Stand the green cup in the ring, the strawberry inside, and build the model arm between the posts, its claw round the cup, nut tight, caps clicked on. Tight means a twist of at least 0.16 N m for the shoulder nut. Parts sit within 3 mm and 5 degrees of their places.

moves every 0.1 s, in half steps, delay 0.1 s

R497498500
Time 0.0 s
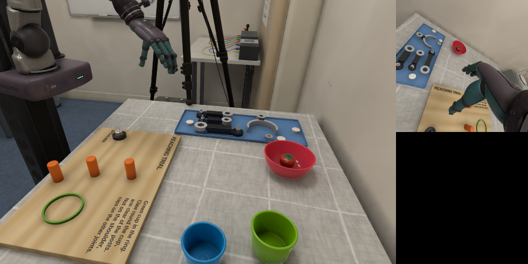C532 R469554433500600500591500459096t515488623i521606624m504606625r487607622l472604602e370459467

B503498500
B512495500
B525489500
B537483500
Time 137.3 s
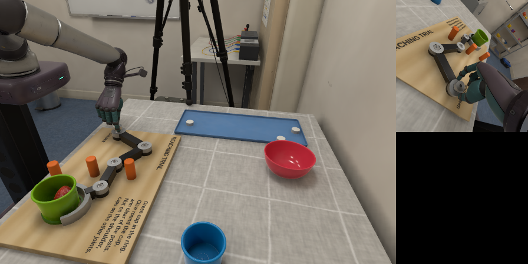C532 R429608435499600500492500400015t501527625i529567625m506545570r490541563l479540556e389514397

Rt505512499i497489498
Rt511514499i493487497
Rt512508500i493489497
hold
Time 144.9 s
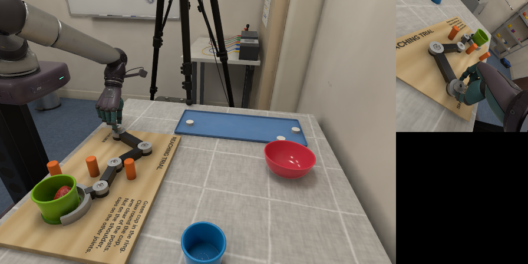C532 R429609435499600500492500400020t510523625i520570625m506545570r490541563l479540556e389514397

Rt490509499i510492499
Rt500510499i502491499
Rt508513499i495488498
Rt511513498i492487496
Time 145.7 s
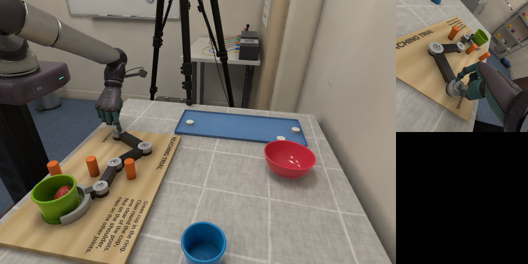C532 R429609434499600500492500400005t502533625i529562625m506545570r490541563l479540556e389514397

Rt513509497i493489495
Rt513511496i493488495
Rt512512496i494488495
Rt511513496i495487496
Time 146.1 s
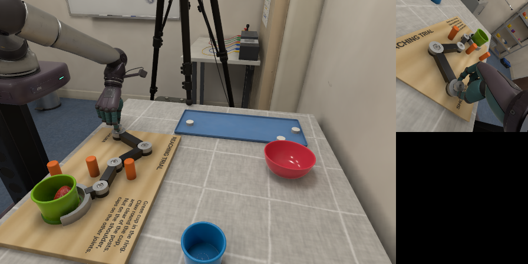C532 R429609435499600500492500400012t509529625i521566625m506545570r490541563l479540556e389514397

Ri497486496
Rt502499500i497501500
Rt500496500i498504500
Rt499495500i500504500
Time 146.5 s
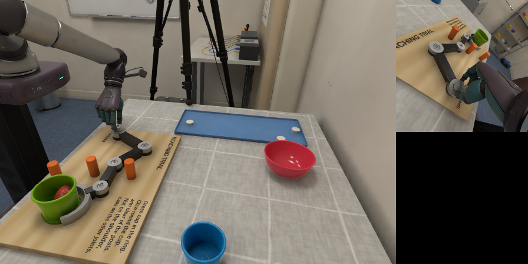C532 R429609435499600500492500400015t515527625i515568625m506545570r490541563l479540556e389514397

Rt495497500i504502500
Rt489501500i511499500
Rt485506500i515494500
Rt487508499i513493499
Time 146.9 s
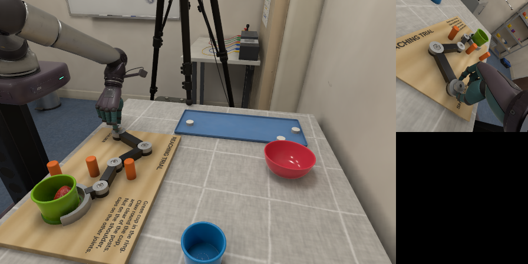C532 R429609435499600500492500400018t506524625i523570625m506545570r490541563l479540556e389514397

Rt495509499i505492499
Rt504511499i497489498
Rt510513499i492487497
Rt512508500
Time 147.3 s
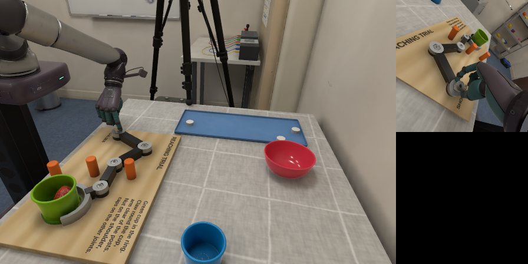C532 R429609435499600500492500400004t500534624i531561625m506545570r490541563l479540556e389514397

hold
R498500501t511508499i494490496
Rt512508498i494490496
Rt513509497i493489495
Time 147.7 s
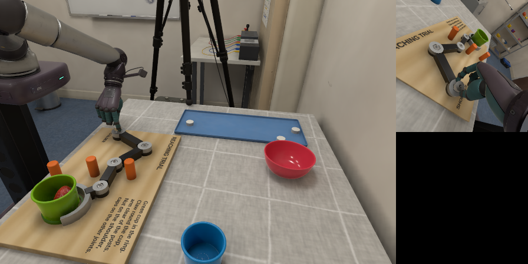C532 R429609434499600500492500400006t502533625i528563625m506545570r490541563l479540556e389514397

Rt513510497i493489496
Rt513511496i493488495
Rt512513496i494487496
Rt510514496
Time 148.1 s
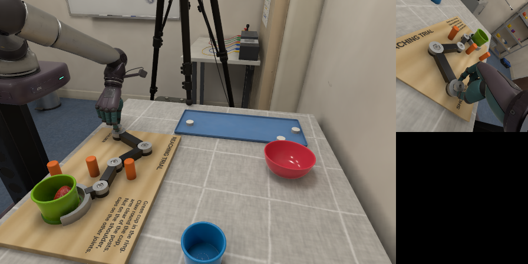C532 R429609434499600500492500400012t510528624i519566625m506545570r490541563l479540556e389514397

Rt503499500i497500500
Rt501497500i499503500
Rt500495500i499504500
Rt498497500i503503500
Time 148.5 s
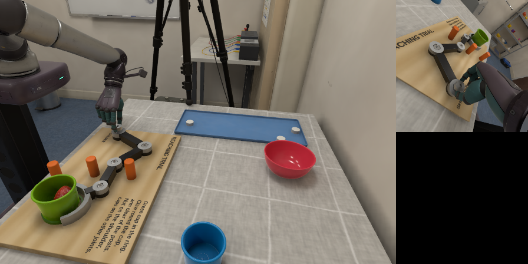C532 R429609435499600500492500400018t515525625i515570625m506545570r490541563l479540556e389514397

Rt491499500i508500500
Rt486504500i514496500
Rt485508499i514493499
Rt491509499i508492499
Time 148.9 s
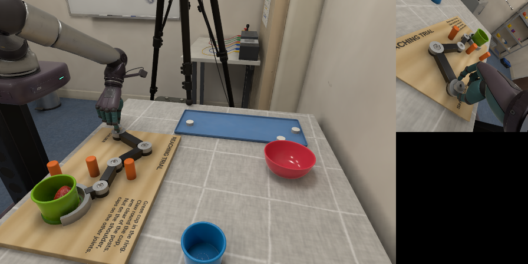C532 R429609435499600500492500400016t503525625i527568625m506545570r490541563l479540556e389514397

Rt501510500i500490499
Rt509513499i494488497
Rt511513499i492487496
Rt511508500i493490497
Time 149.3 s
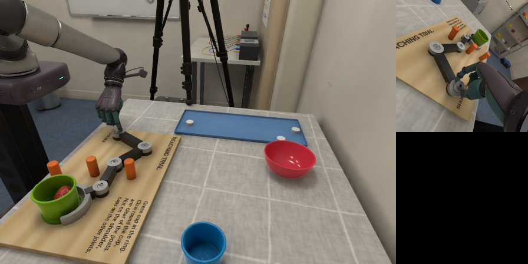C532 R429609435499600500492500400003t500535624i530561625m506545570r490541563l479540556e389514397

Rt512507499
Rt513508498i494490496
Ri493490495
Rt513510497i493489495
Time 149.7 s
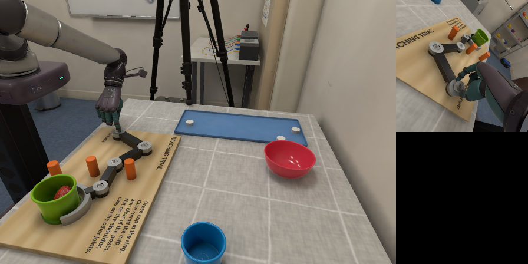C532 R429609434499600500492500400007t503532625i527563625m506545570r490541563l479540556e389514397

Rt513511497i493488496
Rt512512496i494487496
Rt511513496i496487496
Rt509514496i498486496
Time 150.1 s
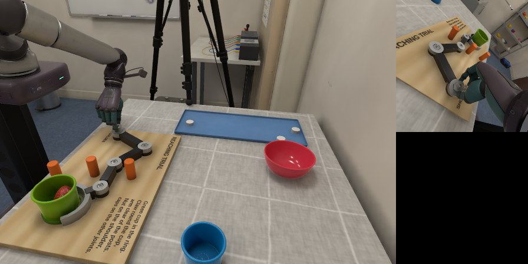C532 R429609435499600500492500400013t511528625i517566625m506545570r490541563l479540556e389514397

Rt503498500i498502500
Rt501495500i499505500
Ri501504500
Rt494498500i506502500
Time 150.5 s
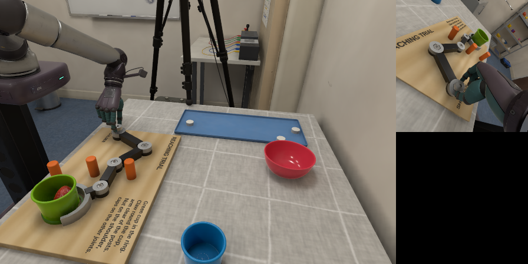C532 R429609435499600500492500400018t514525625i515570625m506545570r490541563l479540556e389514397

Rt487502500i512498500
Rt484507500i515494500
Rt489509499i511492499
Rt498510499i504491499
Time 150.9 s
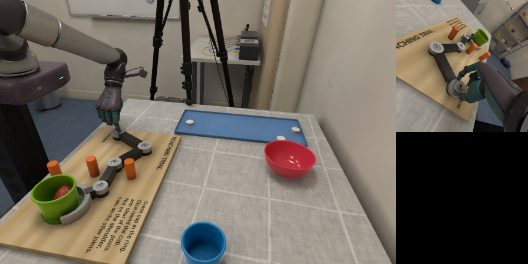C532 R429609435499600500492500400011t498529625i531565625m506545570r490541563l479540556e389514397

Rt506512499i496488498
Rt510513499i492487497
Rt512508500
Ri494490496
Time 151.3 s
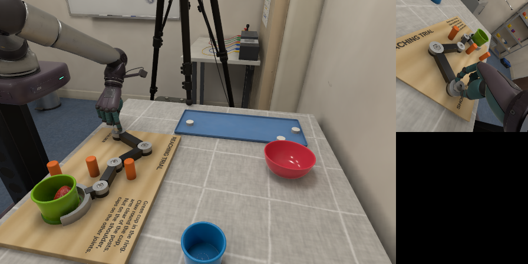C532 R429609435499600500492500400003t500535624i529561625m506545570r490541563l479540556e389514397

Rt512508499i494490496
Rt512509498i493490496
Rt513509497i493490496
Rt513511496i493489495
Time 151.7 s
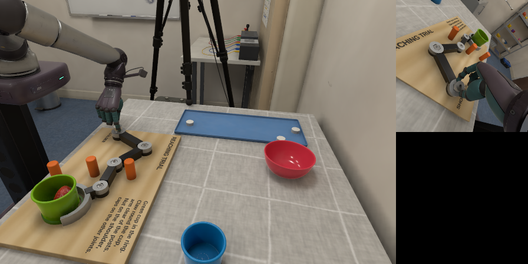C532 R429609435499600500492500400008t504531625i525564626m506545570r490541563l479540556e389514397

Rt513512496i494488495
Ri495487496
Rt510514496
Rt503499500i497501500
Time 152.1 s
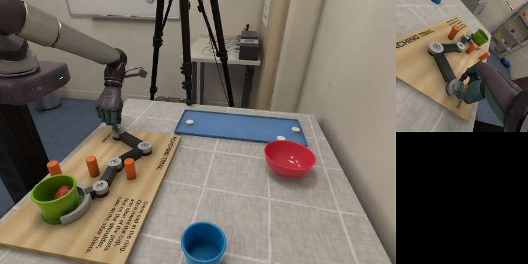C532 R429609435499600500492500400013t513528625i517566625m506545570r490541563l479540556e389514397

Rt501496499i498503499
Rt500495499i499504499
Rt497497500i504503500
Rt490500500i510500500
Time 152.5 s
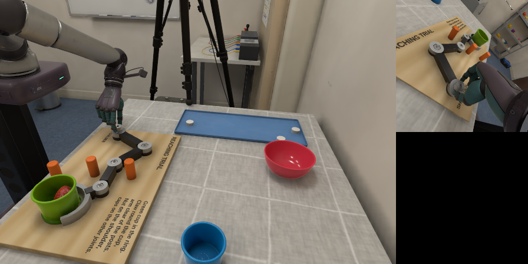C532 R429609435499600500492500400019t514524624i515570624m506545570r490541563l479540556e389514397

Rt485505500i514495500
Rt485508500i513492500
Rt493509500i506492500
Rt503512499i498490498
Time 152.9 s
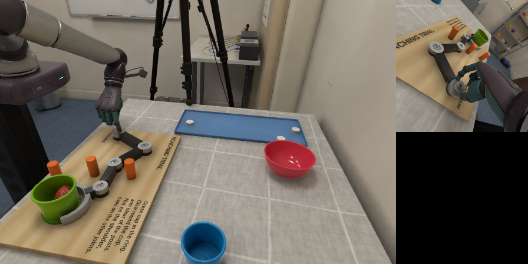C532 R429609435499600500492500400010t497530625i532563625m506545570r490541563l479540556e389514397

Rt510514499i493487497
Rt511513498i493487496
Rt512507500i495490497
Rt512507499i494490496
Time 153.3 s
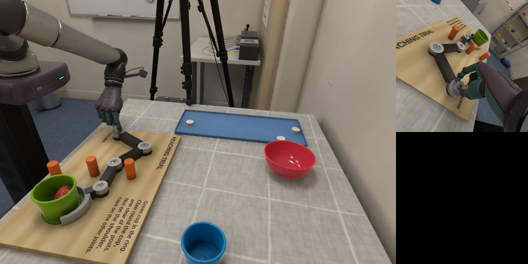C532 R429609435499600500492500400003t500535624i529561625m506545570r490541563l479540556e389514397

Rt512507498i493490496
Rt513508498i493490496
R498500501t513510497i493489496
Rt513511496i493489495
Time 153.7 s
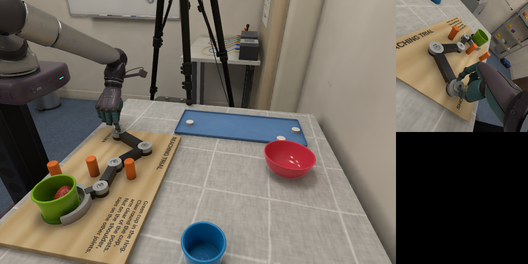C532 R429609434499600500492500400009t505530625i525564625m506545570r490541563l479540556e389514397

Rt512513496
Rt511514496i496487496
hold
Rt502498500i497502500
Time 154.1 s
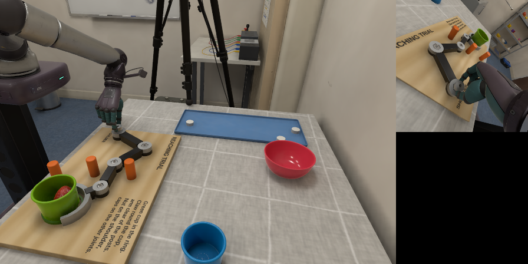C532 R429609435499600500492500400013t514528625i516566625m506545570r490541563l479540556e389514397

Rt500495500i499505500
Rt498495500i501504500
Rt493498500i508501500
Rt487503500i513497500
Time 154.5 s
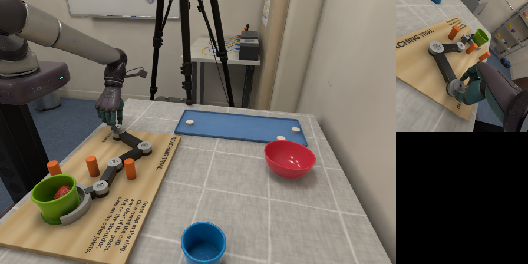C532 R429609435499600500492500400020t514523625i516571625m506545570r490541563l479540556e389514397

Rt485508500i515493500
Rt490509499i510492499
Rt499510499i502491499
Rt507512499i494488497
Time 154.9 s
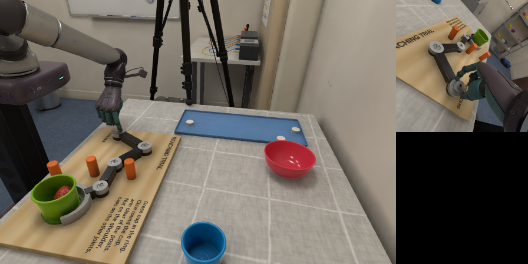C532 R429609435499600500492500400008t498531625i532563625m506545570r490541563l479540556e389514397

Rt511513498i492487496
Rt511508500i493490497
Rt511507500
Rt512507499i494490497
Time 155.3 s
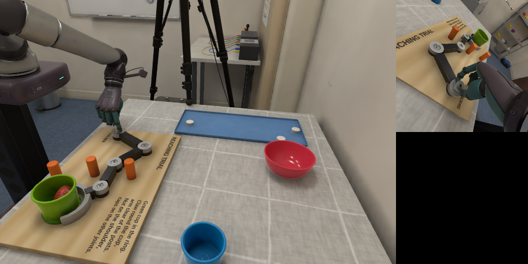C532 R429609435499600500492500400004t501534625i529561625m506545570r490541563l479540556e389514397

Rt512509498i493490496
Rt513509497i493490496
Rt513511496i493489495
Ri494488495
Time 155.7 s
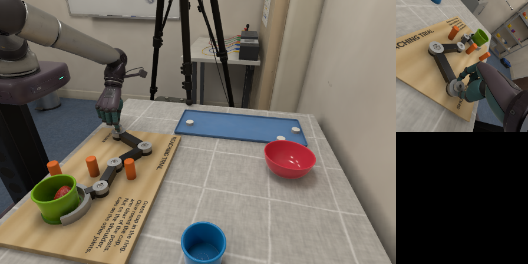C532 R429609435499600500492500400010t507530625i523565626m506545570r490541563l479540556e389514397

Rt511514496i495487496
hold
Rt503499500i497501500
Rt501496499i499504499
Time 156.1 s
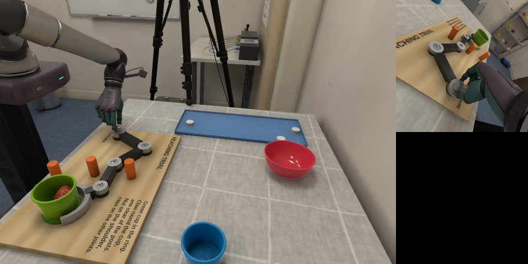C532 R429609435499600500492500400014t515528625i516567625m506545570r490541563l479540556e389514397

Rt500496499i500504499
Rt495498500i504503500
Rt489501500i511499500
Rt485506500i515494500
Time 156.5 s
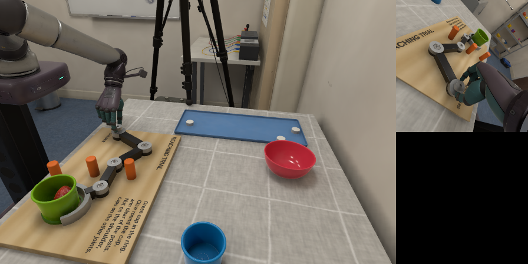C532 R429609435499600500492500400020t512523625i518571625m506545570r490541563l479540556e389514397

Rt487508500i513492500
Rt495509500i505492500
Rt505512499i497489498
Rt510514498i492487496
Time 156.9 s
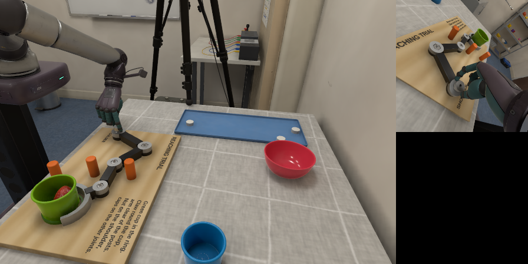C532 R429609435499600500492500400006t498532625i532562625m506545570r490541563l479540556e389514397

Rt512508500i493489497
Rt511507500
Rt512507499i494490497
Rt512508498i493490496
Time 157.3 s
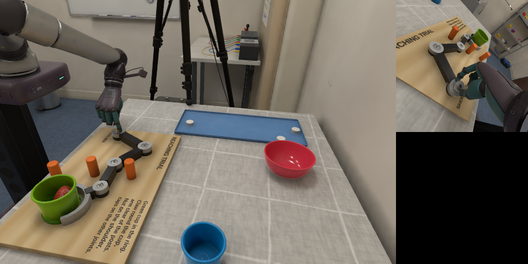C532 R429609435499600500492500400005t502533625i529561625m506545570r490541563l479540556e389514397

Rt512509497i492490495
Rt512510496i492489495
Rt512512496i493489495
Rt511513496i495488496
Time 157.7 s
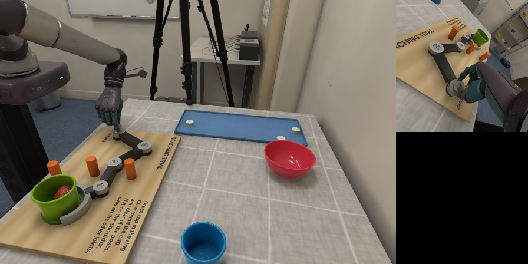C532 R429609434499600500492500400011t508529625i521565625m506545570r490541563l479540556e389514397

Rt510514496i497487496
Rt503500500i497501500
Rt501497500i498503500
Rt500496500i499505500
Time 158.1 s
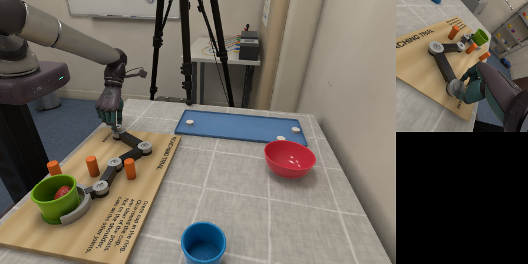C532 R429609435499600500492500400015t515527625i515568625m506545570r490541563l479540556e389514397

Rt498497500i503503500
Rt491499500i509500500
Rt486504500i514496500
Rt485508499i514493499
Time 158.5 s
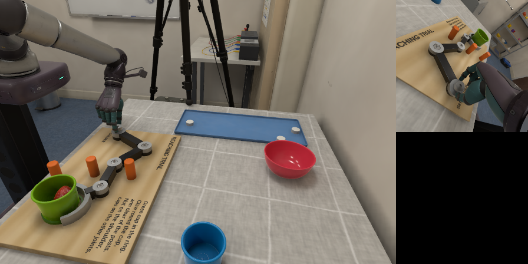C532 R429609435499600500492500400019t509523625i522570625m506545570r490541563l479540556e389514397

Rt491509499i508492499
Rt501510500i500490499
Rt509513499i494487497
Rt511513498i492487496
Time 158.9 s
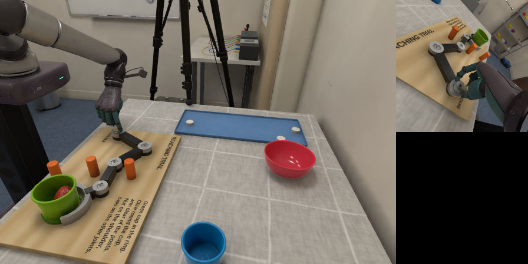C532 R429609435499600500492500400004t499534625i531561624m506545570r490541563l479540556e389514397

R498500501t511508499i493490497
Rt512507499
Ri494490496
Rt512509498i493490496
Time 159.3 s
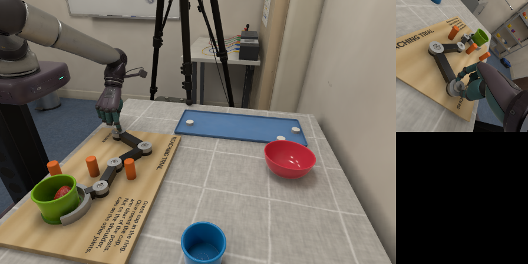C532 R429609435499600500492500400006t503533625i528562625m506545570r490541563l479540556e389514397

Rt512510497i492490496
Rt513511496i493489495
Rt512512496i494488496
Rt510514496i496487496
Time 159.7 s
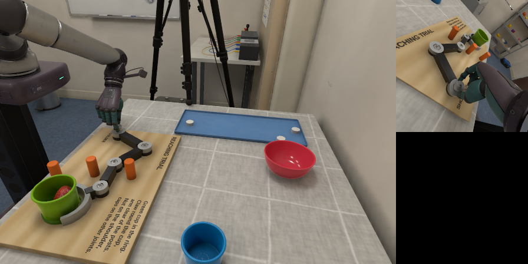C532 R429609435499600500492500400012t510529625i520566625m506545570r490541563l479540556e389514397

hold
Rt502498500i498502500
Rt500495499i499505500
Ri500504500
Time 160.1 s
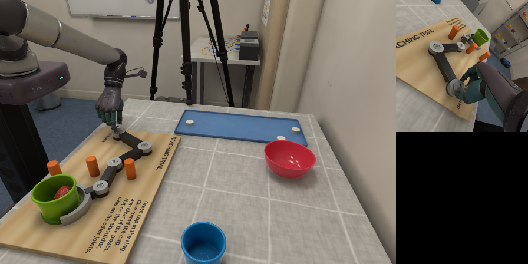C532 R429609435499600500492500400015t515526625i515568625m506545570r490541563l479540556e389514397

Rt494498500i506502500
Rt487502500i512498500
Rt484507500i515494500
Rt488509500i511492500
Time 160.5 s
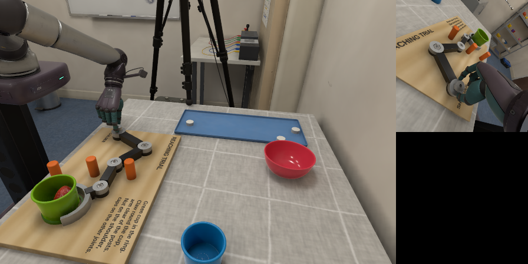C532 R429609435499600500492500400018t505525624i525570625m506545570r490541563l479540556e389514397

Rt497509500i503491499
Rt507512499i496488497
Rt511514498i492486496
Rt512508500i493489497
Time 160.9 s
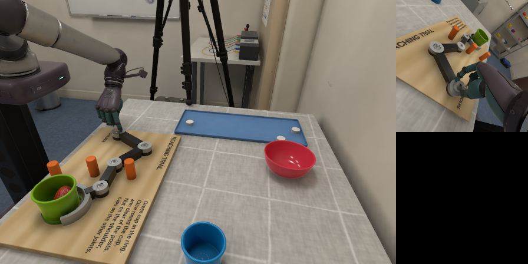C532 R429609435499600500492500400003t500535624i531561625m506545570r490541563l479540556e389514397

Rt512507500i494490497
Rt512507499i494490496
Rt511508498i493489496
Rt512509497i493489495
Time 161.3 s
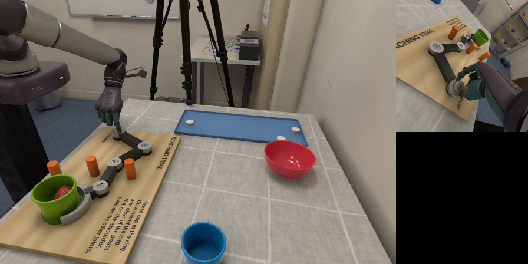C532 R429609435499600500492500400007t504532625i528563625m506545570r490541563l479540556e389514397

Rt512510496i493489495
Rt512512496i493488495
Rt511513496
Rt509514496i497487496
